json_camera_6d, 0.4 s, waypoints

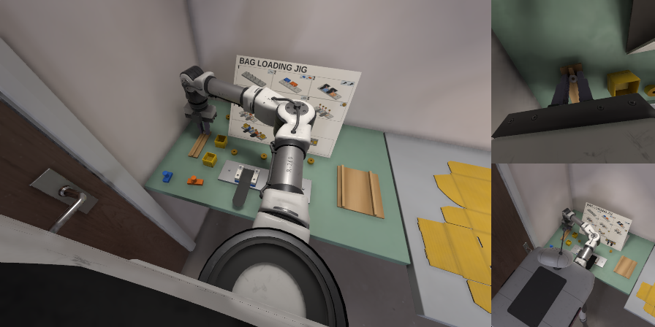R -172 -138 761, -2 60 80, 96 23 -15, 17. Base. Camera 1376, 0 -59 -81
{"arm": {"position": [-0.172, -0.138, 0.761], "rotation": [0.269, -0.768, 0.582, 0.963, 0.225, -0.148], "gripper": 0.017}, "base": [0.000, 0.000, 0.000]}

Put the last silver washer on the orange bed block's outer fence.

{"arm": {"position": [-0.173, -0.144, 0.753], "rotation": [0.269, -0.768, 0.582, 0.963, 0.225, -0.148], "gripper": 0.000}, "base": [0.000, 0.000, 0.000]}
